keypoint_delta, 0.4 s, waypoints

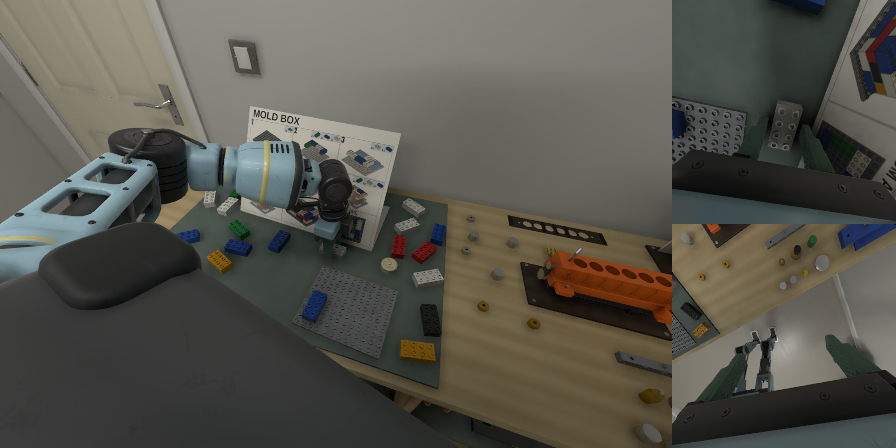R 445 234 -3, 0 100 0, 84 0 -54, 110. L -8 533 447, -1 100 1, 38 0 93, 44. Base. Head 33 45. Camera 565, 0 71 71, 100 0 0

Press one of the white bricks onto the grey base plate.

R500500500500500500500500500 L500504500 B500500500 E499499
